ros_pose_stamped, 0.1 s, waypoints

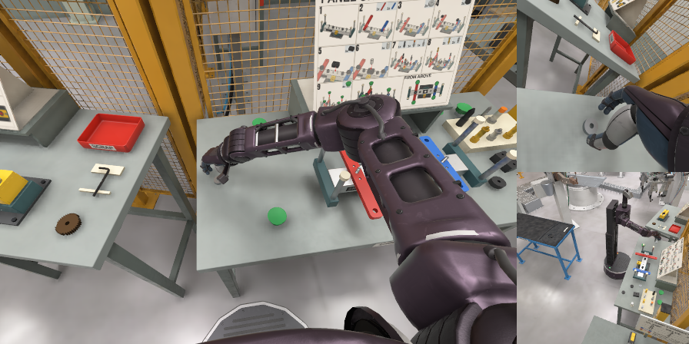R 533 55 23, 0 0 -100, 64 77 0, 44, tips 13 11 105, 20 68 105, 6 68 105, -8 34 55, -18 33 50. Base. Head -8 55. Camera 123 -12 602, 57 -8 -82, -14 -99 0
pose: {position: {x: 0.5328, y: 0.0546, z: 0.0230}, orientation: {x: -0.342, y: -0.940, z: 0.001, w: 0.001}}
gripper: {position: 0.0444}
thumb: {thumb_x: 0.0128, thumb_y: 0.0110, thumb_z: 0.1045}
index: {index_x: 0.0198, index_y: 0.0678, index_z: 0.1053}
middle: {middle_x: 0.0055, middle_y: 0.0682, middle_z: 0.1053}
ring: {ring_x: -0.0082, ring_y: 0.0338, ring_z: 0.0550}
little: {little_x: -0.0182, little_y: 0.0330, little_z: 0.0498}
base: {forward: 0.0000, left: 0.0000, turn_left: 0.000}
head: {pan: -0.141, tilt: 0.959}

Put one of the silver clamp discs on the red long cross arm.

pose: {position: {x: 0.5323, y: 0.0536, z: 0.0179}, orientation: {x: -0.342, y: -0.940, z: 0.001, w: 0.000}}
gripper: {position: 0.0420}
thumb: {thumb_x: 0.0128, thumb_y: 0.0136, thumb_z: 0.1045}
index: {index_x: 0.0199, index_y: 0.0652, index_z: 0.1053}
middle: {middle_x: 0.0055, middle_y: 0.0656, middle_z: 0.1053}
ring: {ring_x: -0.0081, ring_y: 0.0340, ring_z: 0.0547}
little: {little_x: -0.0180, little_y: 0.0331, little_z: 0.0491}
base: {forward: 0.0001, left: 0.0006, turn_left: -0.001}
head: {pan: -0.139, tilt: 0.959}
